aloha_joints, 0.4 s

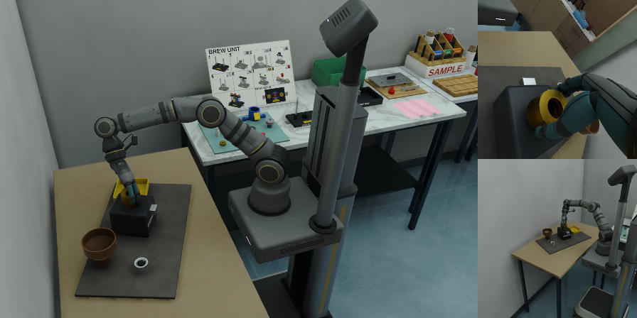R joints 36 44 30 63 13 91 -113, 508 -64 148, 0 0 -100, -18 98 0, 59, tips 13 3 104, 21 75 105, 5 75 105. Torso joints 509. Base. Camera 590 1037 1063, -30 -75 -59, -94 35 3
[0.627, 0.775, 0.524, 1.096, 0.235, 1.593, -1.964, 0.73, 0.013, 0.003, 0.104, 0.021, 0.075, 0.105, 0.005, 0.075, 0.105, 0.509, 0.000, 0.000, 0.000]

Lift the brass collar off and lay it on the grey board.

[0.743, 0.368, 0.453, 1.680, 0.537, 0.920, -1.434, 0.83, 0.013, -0.001, 0.104, 0.021, 0.079, 0.105, 0.005, 0.079, 0.105, 0.509, 0.000, 0.000, 0.000]
